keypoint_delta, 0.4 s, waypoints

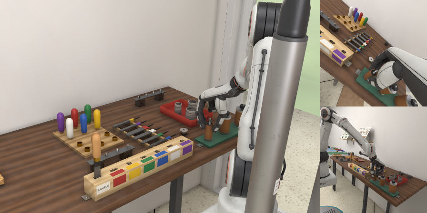R 216 637 1279, -2 100 1, -77 -3 64, 22, tips 21 44 176, 34 87 178, 9 88 177, -15 61 79, -31 59 72. Base. Camera 1512, 2 40 91, 100 -4 0

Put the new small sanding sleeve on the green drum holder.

R500496500504501496496501502t500497500i500503500m500502500r500500499l501499500 B500500500
